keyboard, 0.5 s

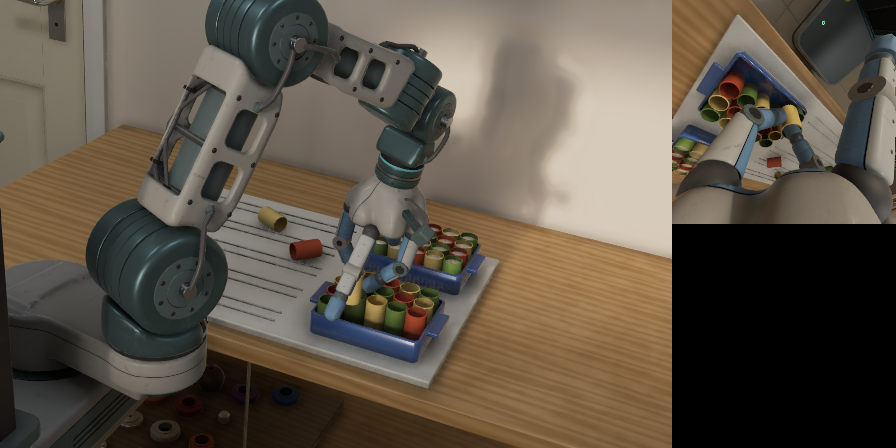R 96 648 1155, -16 98 7, -91 -17 37, 0, tips 0 -9 158, 120 0 142, 0 9 158, -116 0 145. Base. Camera 764, 4 44 90, 100 -9 0

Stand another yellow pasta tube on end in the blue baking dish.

> a1 f6 w2 k2 l4
